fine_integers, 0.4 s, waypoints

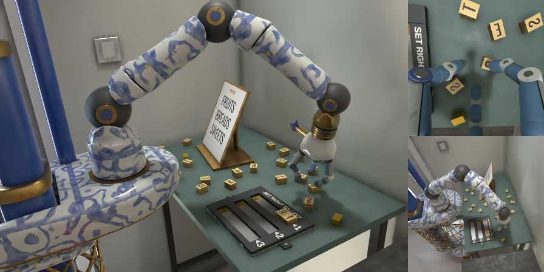R 530 -214 70, 6 30 -95, 90 -43 -8, 44, tips 0 -30 147, 26 15 147, -26 15 147. Base. Camera -68 -804 523, 40 84 -36, 89 -46 -8
53049,-21426,6978,-24585,-15349,-3115,4383,0,-2992,14664,2608,1513,14660,-2559,1503,14670,0,0,0

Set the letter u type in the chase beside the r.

55525,-20752,6445,-19365,-22196,-4399,4375,0,-3002,14663,2596,1498,14662,-2608,1516,14600,-1,2,1
